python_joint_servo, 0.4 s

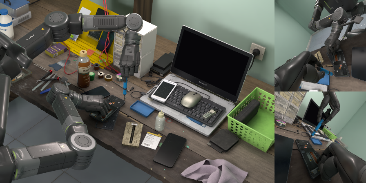R joints 89 -19 -94 87 14 -102 101, 486 226 19, 42 7 -91, 91 -2 42, 0, tips 21 44 80, 17 48 125, 6 44 75, -10 40 66, -22 39 60. L joints -60 135 78 56 139 -97 -94, 581 303 139, 4 -6 -100, 31 95 -5, 3, tips 15 -34 124, 16 -58 125, 7 -45 62, -10 -43 56, -22 -42 51. Torso joints 130. Camera 329 -1141 1264, 16 76 -63, 99 -15 7
right.servo_j([1.551, -0.325, -1.634, 1.523, 0.243, -1.777, 1.755])
right.gripper.move(0.000)
right.move_thumb(0.021, 0.044, 0.080)
right.move_index(0.017, 0.048, 0.125)
right.move_middle(0.006, 0.044, 0.075)
right.move_ring(-0.010, 0.040, 0.066)
right.move_little(-0.022, 0.039, 0.060)
left.servo_j([-1.045, 2.355, 1.363, 0.981, 2.431, -1.686, -1.640])
left.gripper.move(0.003)
left.move_thumb(0.015, -0.034, 0.124)
left.move_index(0.016, -0.058, 0.125)
left.move_middle(0.007, -0.045, 0.062)
left.move_ring(-0.010, -0.043, 0.056)
left.move_little(-0.022, -0.042, 0.051)
torso.move(0.130)

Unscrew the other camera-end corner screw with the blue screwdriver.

right.servo_j([1.551, -0.325, -1.634, 1.522, 0.243, -1.776, 1.754])
left.servo_j([-1.049, 2.354, 1.362, 0.980, 2.430, -1.683, -1.644])
left.gripper.move(0.000)
left.move_thumb(0.016, -0.048, 0.120)
left.move_index(0.018, -0.045, 0.121)
left.move_middle(0.006, -0.045, 0.063)
left.move_ring(-0.011, -0.044, 0.055)
